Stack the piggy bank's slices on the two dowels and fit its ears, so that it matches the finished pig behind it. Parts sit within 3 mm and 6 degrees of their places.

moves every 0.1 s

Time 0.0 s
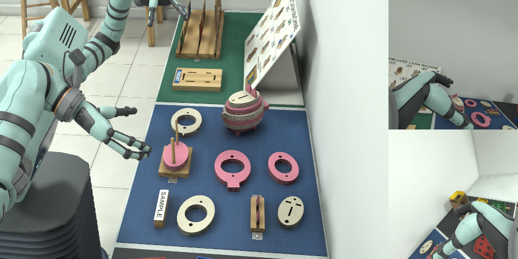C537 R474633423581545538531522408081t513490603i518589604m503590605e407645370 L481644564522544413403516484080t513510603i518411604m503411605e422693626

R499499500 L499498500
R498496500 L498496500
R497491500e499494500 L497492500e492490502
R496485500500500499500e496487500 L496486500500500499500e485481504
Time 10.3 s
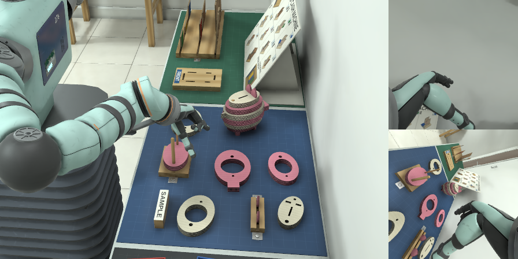C537 R502667456552584482533500594061t513489603i513589604m505537563e440612379 L516589571522544413403517484080t513510603i518411604m503411605e430615637

R499507500t500506501i500494501
R499516499t500511501i500489501
R499528499t500512501i500489501
R499538499t500512500i500488500
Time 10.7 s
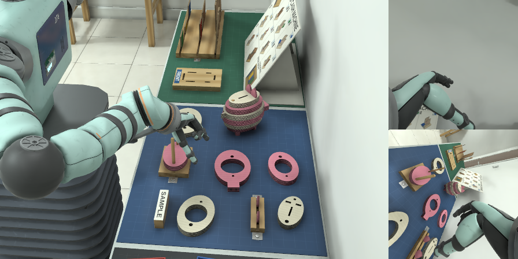C537 R503672456552584482533500594049t513497604i513580605m505537563e441618379 L516589571522544413403517484080t513510603i518411604m503411605e430615637

R499545500t500509500i500497500
R499547500t500509500i500490500m500500498
R498545500t500502500i500498500m500500499
R498541499t500504500i500495500
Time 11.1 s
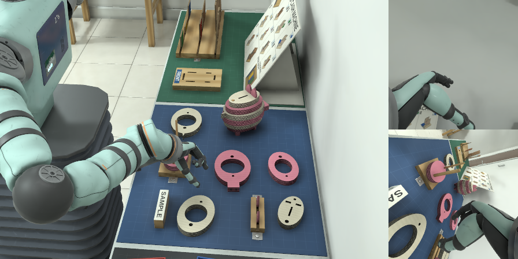C537 R503695457551584482533500594032t513509605i513569605m505537562e441633381 L516589571522544413403517484080t513510603i518411604m503411605e430615637

R498532499t501518498i501484498m501499498
R498521500t500499500i500499500m500500501
R499510500t500497500m500500501
hold
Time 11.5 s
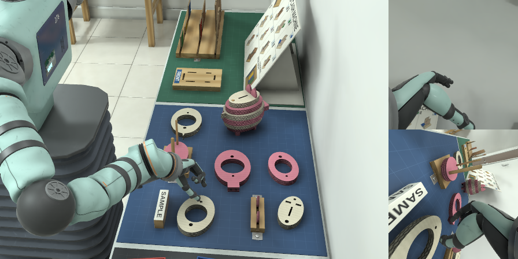C537 R502706457552584482533500594026t513513604i513565605m505537562e440641383 L516589571522544413403517484080t513510603i518411604m503411605e430615637

hold
hold
R498503500
R498507500
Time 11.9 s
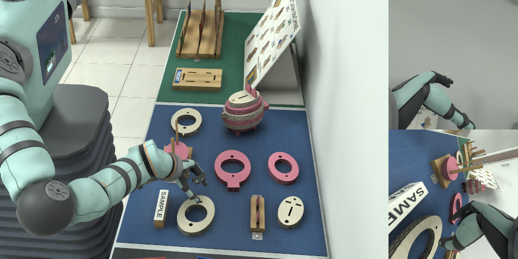C537 R502707457552584482533500594030t513511604i513568605m505537562e439641383 L516589571522544413403517484080t513510603i518411604m503411605e430615637

R498508500
R497509500
R498509499
R499509499
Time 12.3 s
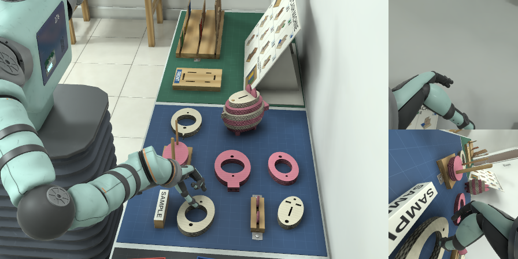C537 R502711457552584482533500594030t513511604i513568605m505537562e439645384 L516589571522544413403517484080t513510603i518411604m503411605e430615637

R499509500
R499508500
R499504500
hold
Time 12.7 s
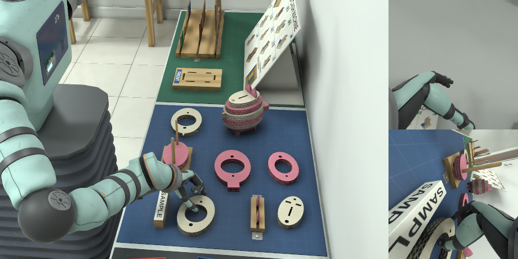C537 R502715457552584482533500594030t513511604i513568605m505537562e438647385 L516589571522544413403517484080t513510603i518411604m503411605e430615637

R499499499
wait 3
Rt500506500i500495500
hold
Ri500495500
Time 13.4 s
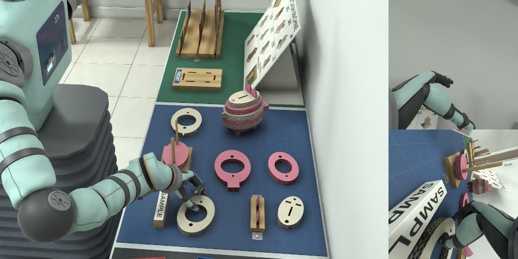C537 R502715457552584482533500594023t513515605i513564605m505537562e438647385 L516589571522544413403517484080t513510603i518411604m503411605e430615637

Rt500504500i500495500
Rt500504500i500495500
Rt500504500i500495500
Rt500501500i499500500
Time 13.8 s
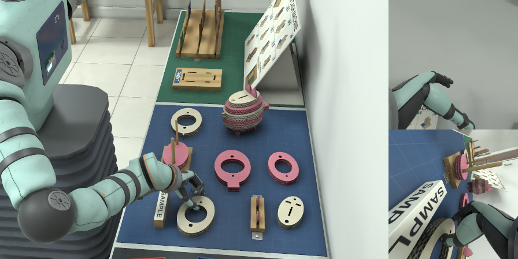C537 R502715457552584482533500594019t513518605i513561606m505537562e438647385 L516589571522544413403517484080t513510603i518411604m503411605e430615637

Rt500503499i500496499m500500499
R499494500t500504499i500495499m500500497
R499485500t500505499i501494499
R499473502500499500500m500500497
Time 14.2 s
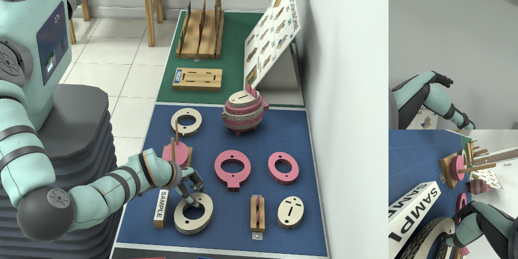C537 R502711457552584482533500594018t513518604i513559605m505537560e438646384 L516589571522544413403517484080t513510603i518411604m503411605e430615637

R497462506m500500497
R495455512500499500500
R493454519500497500500e515473501
R491457527500496500500
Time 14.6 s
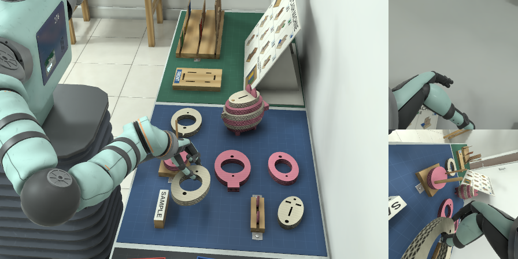C537 R500692464552584484530500596018t513518604i513559605m505537557e443635383 L516589571522544413403517484080t513510603i518411604m503411605e430615637

R489461534500496500500
R487468539500495501500
R486474542501494500500
R485481545501494500500
